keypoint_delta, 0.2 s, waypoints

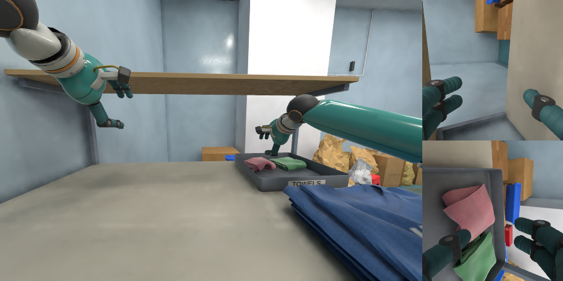R 223 100 564, -4 54 84, -3 -84 54, 49, tips 0 -33 145, 12 33 147, -12 32 147. L -231 -28 370, -3 40 92, 1 92 -40, 70, tips 0 44 145, 12 -43 147, -12 -43 146. Base. Head -6 9. Camera 236, 0 15 99, 100 0 0

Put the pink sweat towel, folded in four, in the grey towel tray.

R503504501500506497500499503t500500500i500501500m500501500 L500500500500504498500496502t500500500i500500500m500500500
